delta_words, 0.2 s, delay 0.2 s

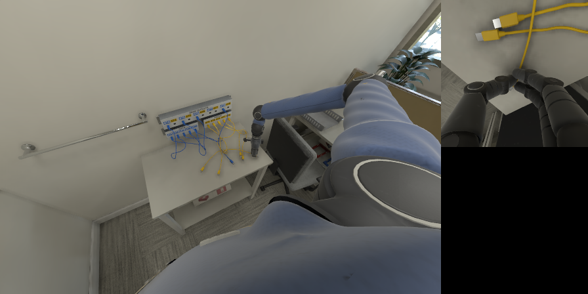R 251 892 654, 9 100 -4, 24 1 97, 0, tips 0 -7 173, 15 5 174, -15 10 176. Base. Head -27 51. Camera 922, 0 78 63, 100 0 0

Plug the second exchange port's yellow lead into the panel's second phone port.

R left 1 down 4 tipaway 0 open 9t500487503i500515504m500509501 B500500500
